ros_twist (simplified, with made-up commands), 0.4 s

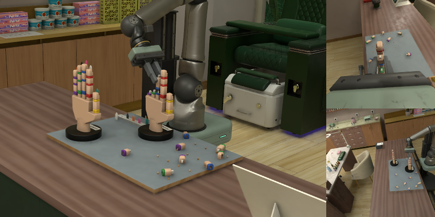R 217 -338 217, 73 -10 -67, -13 -99 0, 18. Base. Camera 1485 -1541 670, -68 66 -30, 69 72 3

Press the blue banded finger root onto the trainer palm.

twist: {linear: {x: 0.000, y: 0.000, z: -0.014}, angular: {x: 0.00, y: 0.00, z: 0.00}}
gripper: {position: 0.000}
cmd_vel: {linear: {x: 0.000, y: 0.000}, angular: {z: 0.000}}
